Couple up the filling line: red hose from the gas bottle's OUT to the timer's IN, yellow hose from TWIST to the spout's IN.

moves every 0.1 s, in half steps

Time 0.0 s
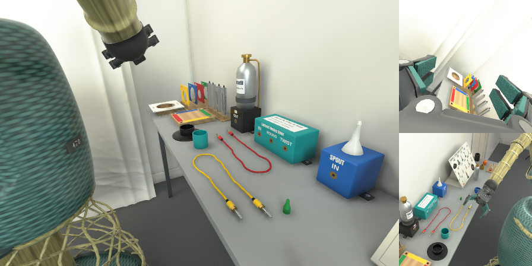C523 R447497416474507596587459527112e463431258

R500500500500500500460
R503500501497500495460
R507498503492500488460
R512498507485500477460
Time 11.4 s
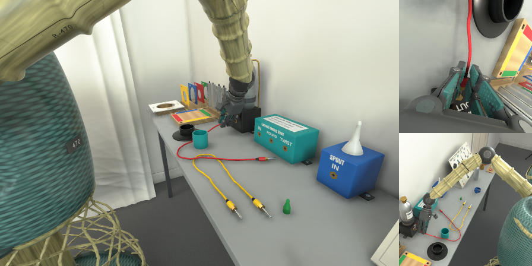C523 R522577457479585548471448580012e495460338

R525498510
R528498510
R528500510
R531500511
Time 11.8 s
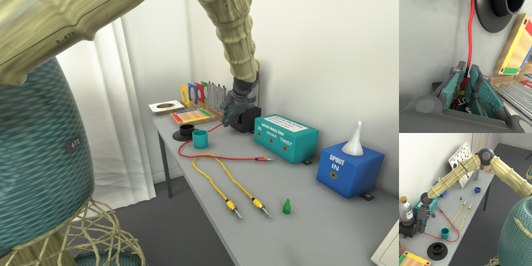C523 R525577459478585548470448580012e496463339

R522500507
R506500501
R497498499
R493498497
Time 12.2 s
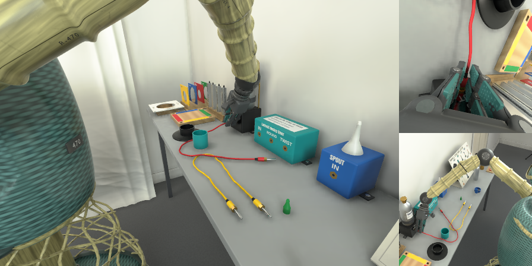C523 R527577459479585548471448580012e496464339

hold
hold
hold
hold
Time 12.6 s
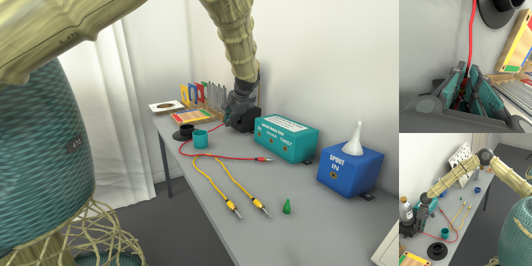C523 R526577459479585548471448580012e496463339

hold
hold
hold
hold
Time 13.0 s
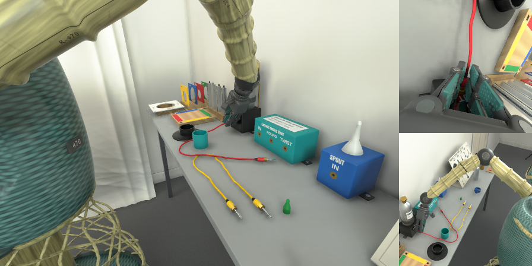C523 R526577459479585548471448580012e496463339

hold
hold
hold
hold
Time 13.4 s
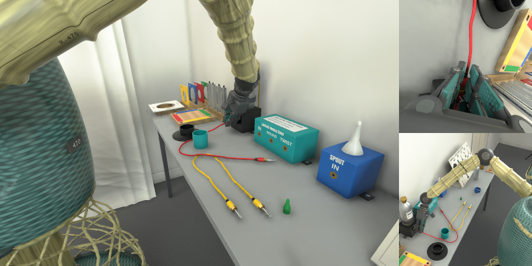C523 R526577459479585548471448580012e496463339

hold
hold
hold
hold
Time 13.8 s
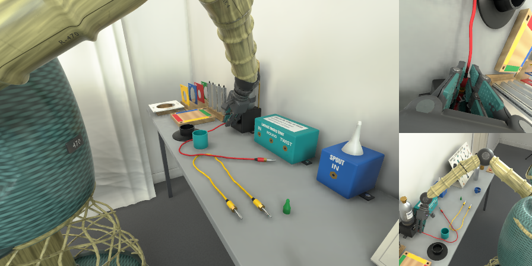C523 R526577459480585548471448580012e496463339

hold
hold
hold
hold
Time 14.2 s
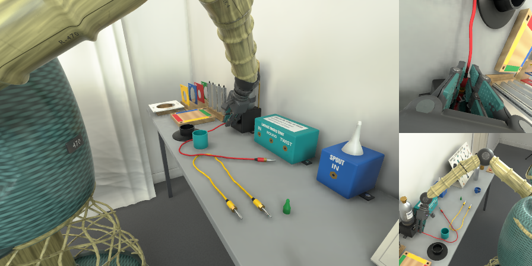C523 R526577459480585548471448580012e496463339

hold
hold
hold
hold
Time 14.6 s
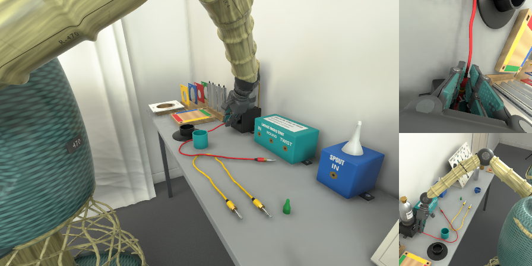C523 R526577459480585548471448580012e496463339

hold
hold
hold
hold
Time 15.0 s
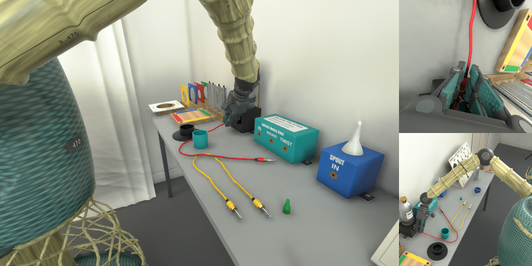C523 R526577459480585548471448580012e496463339

hold
R493498497500500500516
hold
hold
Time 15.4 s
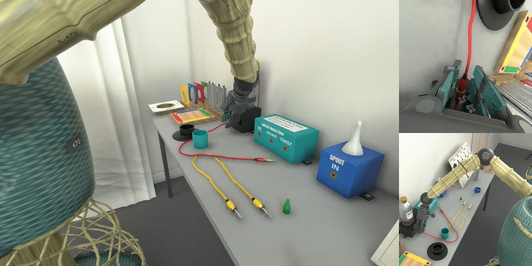C523 R526577459480585548470448580029e496463339

hold
R501498497
R501486490
R500470478
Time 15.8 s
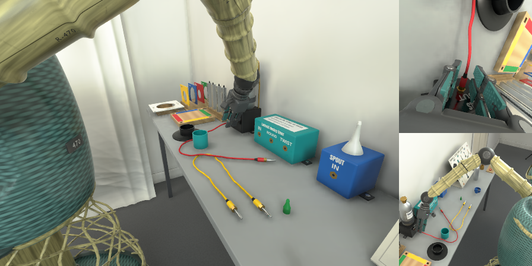C523 R526575457480585548471448580029e496462338

R499452462496504498500
R501442444492506496516
R505442425488514489500
R509452408482522483500e427392484
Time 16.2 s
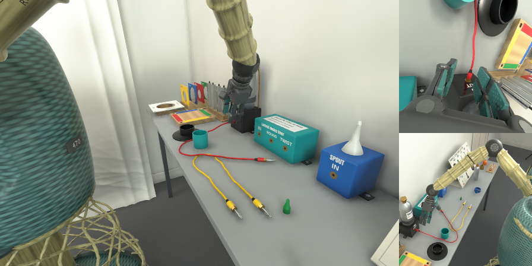C523 R527563444489589544474454585045e488447332

R508468396476532478500e414392497
R511486390475538473500e406398514
R512502384479540475500e402410536
R514512380481542479500e401424553
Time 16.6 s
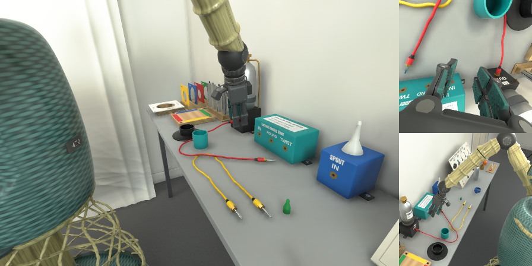C523 R529561420515594529493471596045e469426333

R514524380487540484500e420448553
R512530384492538488500e444468542
R511532397496534493500e467484529
R509530412498528497500e483494521
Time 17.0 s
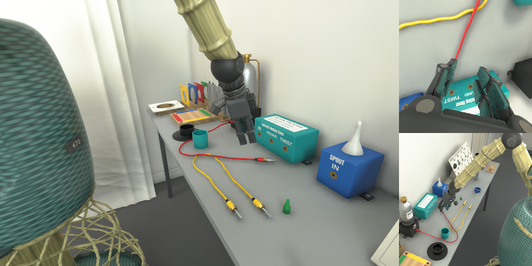C523 R532567396528594520517475595045e457418340

R506524436499520498500
R504516459499514498500
R501508480
hold
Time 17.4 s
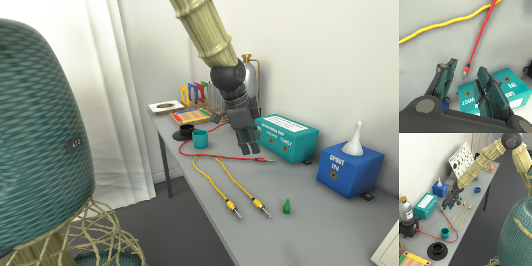C523 R532570389531594517525475594045e456417342

hold
hold
R506510506496500508488
R514520510489498517500e539528491
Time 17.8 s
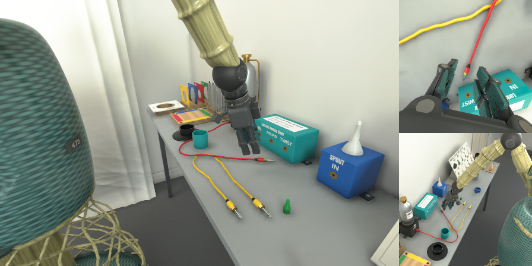C523 R533571389527595515526478594035e457418342

R524534518483496528500e565548490
R527542523480496535500e578566499
R524548522482496534500e574572511
R518550517486496526500
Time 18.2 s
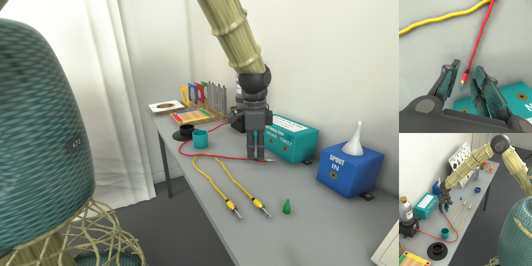C523 R538580393504600502525497597033e472431342

R511544509493498514500
R502534503498500504468
R498518501
hold
